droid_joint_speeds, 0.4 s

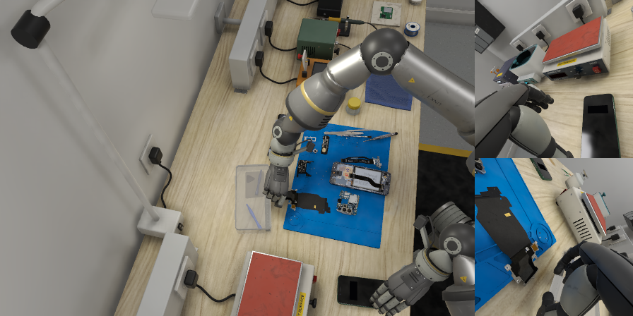R joints 4 131 -19 92 38 36 36, 671 -463 14, 22 -11 -97, 53 84 3, 17, tips 14 18 91, 14 59 92, 5 37 57, -8 34 51, -18 33 46. L joints 121 7 -76 118 46 -115 95, 607 -95 122, 0 0 -100, -100 0 0, 81, tips 13 10 103, 18 -89 104, 3 -89 105, -11 -90 102, -24 -88 86. Torso joints 69. Camera 936 -30 1071, -19 -48 -85, -86 50 -9

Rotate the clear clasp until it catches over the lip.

[-0.40, 0.16, 0.09, -0.53, -0.28, 0.76, 0.80, 0.97, 0.000, 0.000, 0.000, 0.000, 0.000, 0.000, 0.000, 0.000, 0.000, 0.000, 0.000, 0.000, 0.000, 0.003, -0.003, -0.02, 0.01, -0.02, -0.01, -0.01, 0.02, 0.00, 0.00, 0.000, 0.000, 0.000, 0.000, 0.000, 0.000, 0.000, 0.000, 0.000, 0.000, 0.000, 0.000, 0.000, 0.000, 0.000, 0.006]
